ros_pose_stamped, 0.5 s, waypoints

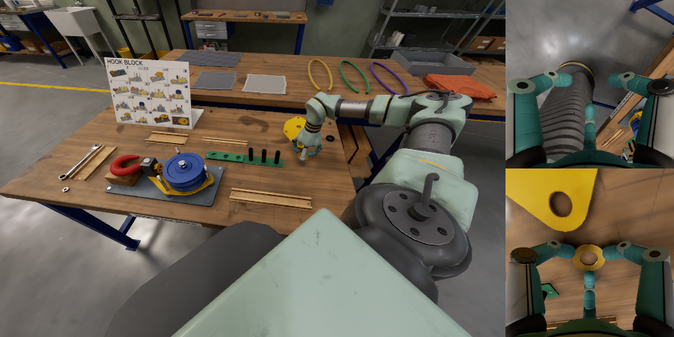R 368 -541 821, 0 0 -100, -100 1 0, 43, tips 0 -31 134, 25 14 132, -25 14 133. L 414 409 1055, 0 0 -100, 100 9 0, 57, tips 0 36 138, 32 -18 138, -32 -18 138. Base. Head -37 50. Camera 85 -47 1361, 51 -39 -77, -60 -80 0
right_pose: {position: {x: 0.3679, y: -0.5410, z: 0.8213}, orientation: {x: -0.704, y: 0.710, z: 0.002, w: 0.001}}
right_gripper: {position: 0.0430}
right_thumb: {thumb_x: 0.0000, thumb_y: -0.0314, thumb_z: 0.1336}
right_index: {index_x: 0.0248, index_y: 0.0142, index_z: 0.1323}
right_middle: {middle_x: -0.0250, middle_y: 0.0139, middle_z: 0.1326}
left_pose: {position: {x: 0.4144, y: 0.4087, z: 1.0554}, orientation: {x: 0.673, y: 0.739, z: -0.002, w: 0.001}}
left_gripper: {position: 0.0569}
left_thumb: {thumb_x: 0.0000, thumb_y: 0.0363, thumb_z: 0.1379}
left_index: {index_x: 0.0318, index_y: -0.0180, index_z: 0.1381}
left_middle: {middle_x: -0.0318, middle_y: -0.0179, middle_z: 0.1377}
base: {forward: 0.0000, left: 0.0000, turn_left: 0.000}
head: {pan: -0.646, tilt: 0.871}

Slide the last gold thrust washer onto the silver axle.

right_pose: {position: {x: 0.3711, y: -0.5305, z: 0.8695}, orientation: {x: -0.713, y: 0.701, z: -0.001, w: 0.001}}
right_gripper: {position: 0.0281}
right_thumb: {thumb_x: 0.0000, thumb_y: -0.0276, thumb_z: 0.1318}
right_index: {index_x: 0.0184, index_y: 0.0109, index_z: 0.1303}
right_middle: {middle_x: -0.0178, middle_y: 0.0107, middle_z: 0.1296}
left_pose: {position: {x: 0.4146, y: 0.4083, z: 1.0555}, orientation: {x: 0.673, y: 0.739, z: -0.002, w: 0.001}}
left_gripper: {position: 0.0566}
left_thumb: {thumb_x: 0.0000, thumb_y: 0.0363, thumb_z: 0.1380}
left_index: {index_x: 0.0318, index_y: -0.0181, index_z: 0.1382}
left_middle: {middle_x: -0.0324, middle_y: -0.0178, middle_z: 0.1379}
base: {forward: -0.0001, left: 0.0000, turn_left: 0.000}
head: {pan: -0.645, tilt: 0.871}
